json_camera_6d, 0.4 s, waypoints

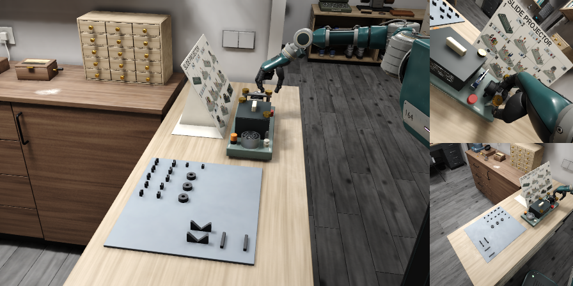R 206 -205 1531, -4 87 49, -100 -7 5, 37, tips 16 19 125, 23 71 125, 6 71 126, -10 40 66, -21 39 59. Base. Camera 695, 2 -87 -49
{"arm": {"position": [0.206, -0.205, 1.531], "rotation": [-0.079, 0.484, -0.871, -0.996, -0.074, 0.049], "gripper": 0.037, "thumb": [0.016, 0.019, 0.125], "index": [0.023, 0.071, 0.125], "middle": [0.006, 0.071, 0.126], "ring": [-0.010, 0.040, 0.066], "little": [-0.021, 0.039, 0.059]}, "base": [0.000, 0.000, 0.000]}

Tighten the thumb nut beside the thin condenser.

{"arm": {"position": [0.205, -0.206, 1.531], "rotation": [-0.079, 0.482, -0.872, -0.996, -0.074, 0.050], "gripper": 0.034, "thumb": [0.015, 0.022, 0.125], "index": [0.023, 0.071, 0.126], "middle": [0.006, 0.071, 0.126], "ring": [-0.010, 0.040, 0.066], "little": [-0.021, 0.039, 0.059]}, "base": [0.000, 0.000, 0.000]}
